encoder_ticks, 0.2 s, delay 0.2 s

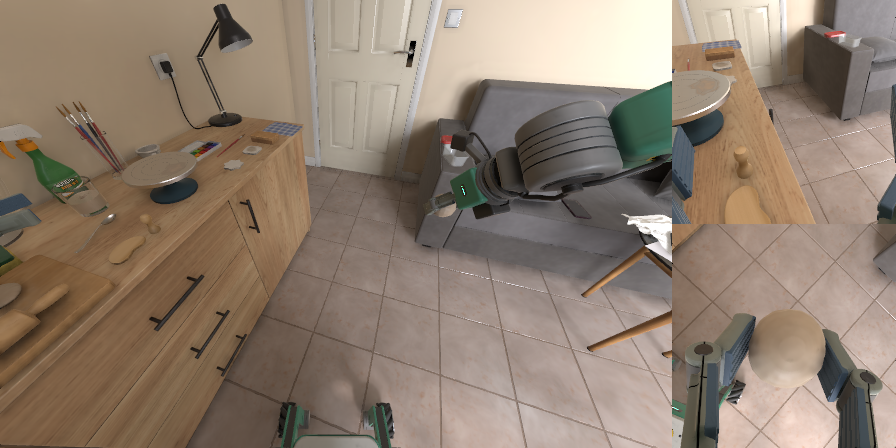R joints 140 42 41 133 70 46 81, 473 -210 336, 56 15 -82, 26 -97 0, 41. L joints 152 34 -50 120 87 -90 28, 410 510 385, 82 -57 -7, -55 -82 19, 116. Torso joints 238. Base. Head 0 44. Camera 122 4 625, 72 0 -70, 0 -100 0
3637,2520,2519,3563,2846,2572,2967,41,3774,2432,1475,3410,3042,1025,2367,116,238,0,0,2048,2049,2549

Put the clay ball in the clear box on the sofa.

3638,2522,2518,3563,2847,2571,2965,40,3774,2431,1476,3411,3042,1026,2366,116,238,92,-2,1948,2048,2549
